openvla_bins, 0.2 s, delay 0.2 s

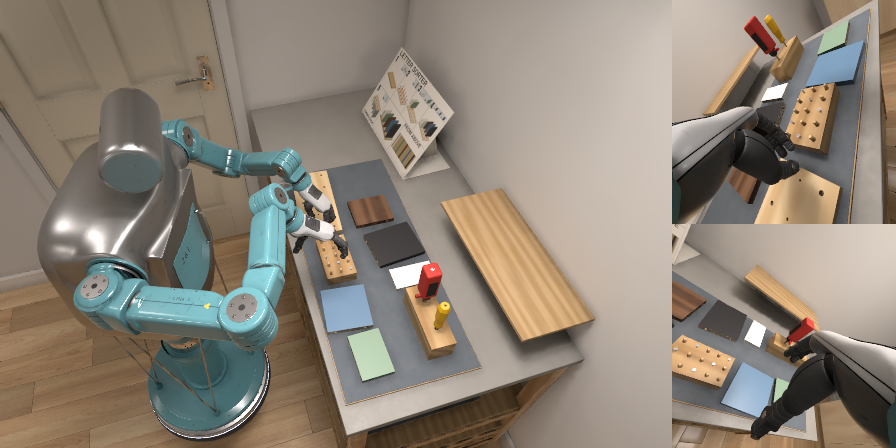R -42 67 1186, 0 63 78, 100 3 -2, 96, tips 15 -12 123, 21 106 124, 4 106 125. L -53 -8 1455, 0 63 78, -91 -32 25, 14, tips 15 -33 124, 24 -61 125, 7 -62 125. Base. Camera 1219, 0 -63 -78

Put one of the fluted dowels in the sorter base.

128 128 128 128 128 128 255 128 128 128 128 128 128 128 128 128 129 133 120 128 137 139 40 128 128 128 128 128 128 128 128 128 128 128 128
